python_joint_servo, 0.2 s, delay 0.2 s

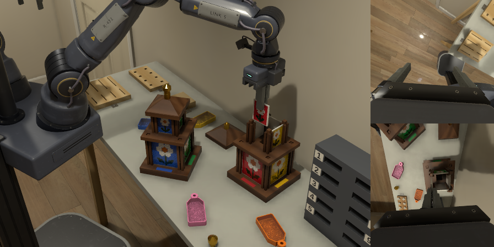R joints 35 34 -53 58 23 79 -154, 282 -697 274, 0 1 -100, 97 -24 0, 2. L joints 6 8 -10 93 -19 74 -12, 401 382 334, 0 0 -100, 0 -100 0, 110. Torso joints 580. Base. Camera -635 -1119 885, 67 49 -56, 57 -82 -4
right.servo_j([0.603, 0.594, -0.927, 1.017, 0.400, 1.383, -2.686])
right.gripper.move(0.002)
left.servo_j([0.106, 0.137, -0.181, 1.630, -0.324, 1.291, -0.208])
left.gripper.move(0.110)
torso.move(0.580)
base.move(0.000, 0.000, 0.000)

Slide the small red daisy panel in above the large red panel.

right.servo_j([0.603, 0.603, -0.925, 1.033, 0.400, 1.356, -2.680])
right.gripper.move(0.000)
